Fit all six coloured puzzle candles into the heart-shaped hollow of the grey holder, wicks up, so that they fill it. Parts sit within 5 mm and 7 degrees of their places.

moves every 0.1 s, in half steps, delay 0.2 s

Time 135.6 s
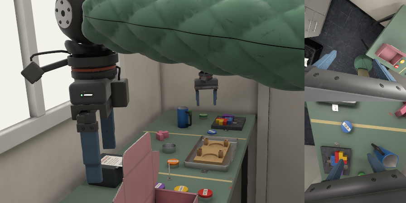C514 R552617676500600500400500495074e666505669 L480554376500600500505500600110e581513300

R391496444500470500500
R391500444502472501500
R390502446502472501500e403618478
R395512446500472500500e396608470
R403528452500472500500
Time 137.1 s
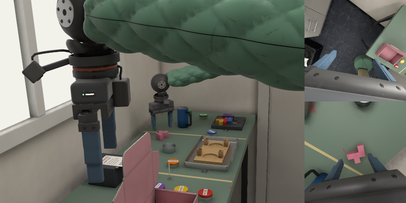C514 R505636654500600500412500453074e630553661 L480554376500600500505500600110e581513300

hold
R501502498
R499512497
R497522497
R498528499
R500524500
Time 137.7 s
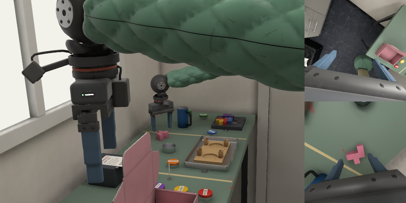C514 R504639654500600500412500453074e629555660 L480554376500600500505500600110e581513300

R501514498500498500460
R502504496500498500460
R503498497502500501460
R503496499502502501460
R503496499500500500490
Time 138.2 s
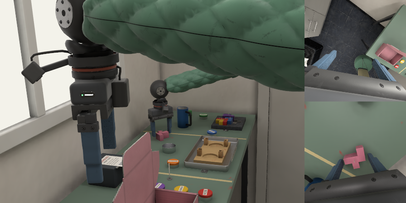C514 R504643654500600500412500453058e628557659 L480554376500600500505500600110e581513300

R501496498500500500490
R503492499500500500490
R503484499
R503470499
R503446497500502500500
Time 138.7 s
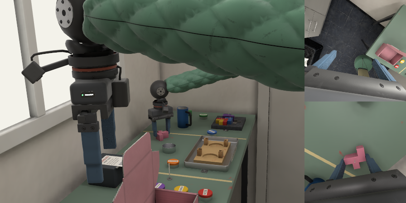C514 R504642654500600500412500453058e628556659 L480554376500600500505500600110e581513300

R507422499500508500500
R516406504500524500500
R527402509500542500500
R546412515500552500500
R561424521500558500500
